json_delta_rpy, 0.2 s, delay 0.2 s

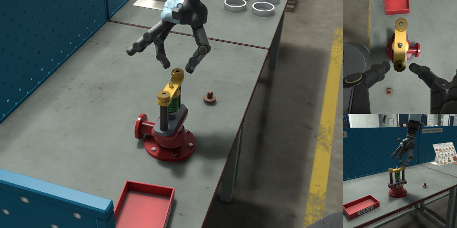R 693 196 241, -2 34 -94, 100 8 0, 42, tips 0 -34 176, 30 125 157, 0 31 178, -30 124 157. Camera 277 1169 881, 32 -72 -61, -91 -42 1

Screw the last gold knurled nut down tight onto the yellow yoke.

{"arm": {"position": {"x": 0.6, "y": 1.2, "z": -2.1}, "rotation": {"roll": -6.3, "pitch": -0.8, "yaw": 0.2}}}
